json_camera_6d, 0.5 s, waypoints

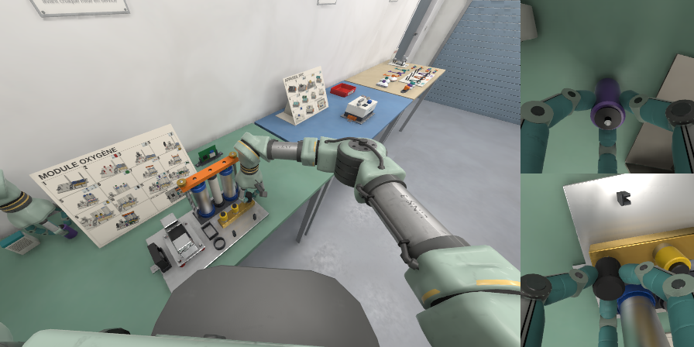R -46 83 683, -7 66 75, -100 -1 -9, 24, tips 0 -19 146, 18 11 146, -17 11 147. L -702 195 613, 0 70 72, 4 -72 70, 26, tips 0 22 147, 18 -10 147, -19 -10 146. Base. Camera 1489, 0 -70 -72
{"right": {"position": [-0.046, 0.083, 0.683], "rotation": [0.052, 0.751, -0.659, -0.996, -0.007, -0.086], "gripper": 0.024, "thumb": [0.000, -0.019, 0.146], "index": [0.018, 0.011, 0.146], "middle": [-0.017, 0.011, 0.147]}, "left": {"position": [-0.702, 0.195, 0.613], "rotation": [-0.999, -0.027, 0.022, 0.035, -0.717, 0.696], "gripper": 0.026, "thumb": [0.000, 0.022, 0.147], "index": [0.018, -0.010, 0.147], "middle": [-0.019, -0.010, 0.146]}, "base": [0.000, 0.000, 0.000]}

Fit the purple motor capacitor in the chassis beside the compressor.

{"right": {"position": [-0.047, 0.084, 0.683], "rotation": [-0.387, 0.669, -0.635, -0.919, -0.338, 0.204], "gripper": 0.037, "thumb": [0.000, -0.027, 0.146], "index": [0.024, 0.014, 0.146], "middle": [-0.024, 0.014, 0.147]}, "left": {"position": [-0.702, 0.195, 0.612], "rotation": [-0.999, -0.028, 0.022, 0.035, -0.717, 0.696], "gripper": 0.012, "thumb": [0.001, 0.010, 0.142], "index": [0.004, -0.001, 0.140], "middle": [-0.007, -0.003, 0.141]}, "base": [0.000, 0.000, 0.000]}
